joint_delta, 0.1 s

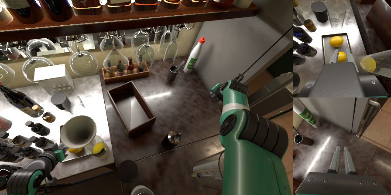R joints 44 66 5 0 -38 -161, 458 -635 242, 39 -37 -84, -85 -49 -18, 12. L joints -15 0 92 0 -53 14, 409 91 132, 61 -16 -78, -6 -99 16, 24. Torso joints 555. Base. Camera 194 -167 805, 48 -19 -86, -24 -97 8

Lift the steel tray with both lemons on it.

R500505493500502500500 L500500505500496500500 T483 B500500500
